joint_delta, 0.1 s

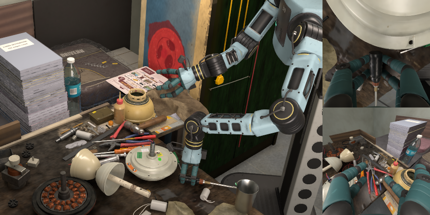R joints 28 -8 -63 83 -34 -67 153, 540 127 235, 89 13 -44, 15 -99 0, 98, tips 19 -28 131, 19 86 120, -19 27 131, -19 -30 131. L joints 17 52 -43 88 45 -72 109, 413 374 19, 2 12 -99, -14 -98 -12, 20, tips 19 17 130, 19 -19 130, -19 -19 131, -19 17 130. Torso joints 699. Camera 524 1727 1172, 0 -84 -54, -100 -5 7

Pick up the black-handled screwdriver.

R499500500501500500500501t500500500i500500500m500500500r500499501 L500500500501500500500486t500492498i500514495m500514495r500485494
